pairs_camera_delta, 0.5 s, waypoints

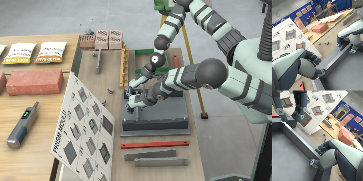R 3 38 1591, 3 91 41, -99 7 -9, 21, tips 13 22 104, 18 56 105, 3 56 105, -10 57 102. L 5 74 1466, 3 54 84, 99 10 -10, 23, tips 12 -22 104, 17 -57 105, 4 -57 105, -11 -58 102. Base. Camera 1065, -5 -78 -63

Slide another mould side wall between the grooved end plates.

R: position x=-2 y=-28 z=-30 rotation rx=-0.1 ry=-1.2 rz=-0.9 grip=-4 thumb thumb_x=+0 thumb_y=+4 thumb_z=+0 index index_x=+0 index_y=-2 index_z=+0 middle middle_x=+0 middle_y=+0 middle_z=+0 ring ring_x=+0 ring_y=-1 ring_z=+0 | L: position x=+32 y=+24 z=-48 rotation rx=-0.7 ry=-15.1 rz=-13.3 grip=+2 thumb thumb_x=+0 thumb_y=+1 thumb_z=+0 index index_x=+0 index_y=-1 index_z=+0 middle middle_x=+0 middle_y=-1 middle_z=+0 ring ring_x=+0 ring_y=-1 ring_z=+0
